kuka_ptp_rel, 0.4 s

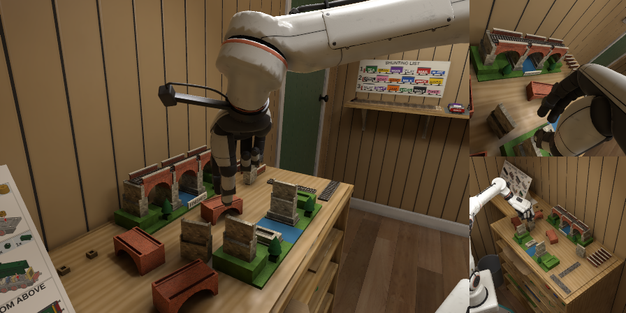R joints -53 9 93 -67 92 66, 497 346 169, 3 -2 -100, 85 -52 3, 23, tips 21 45 176, 34 89 178, 9 90 178, -14 57 94, -30 55 84. Torso joints 423. Base. Camera 72 667 417, 74 -59 -32, -62 -79 2

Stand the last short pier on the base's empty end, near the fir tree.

PTP_REL {A1 0.07, A2 17.30, A3 -21.17, A4 -7.46, A5 20.21, A6 2.73}
GRIP(23.6)
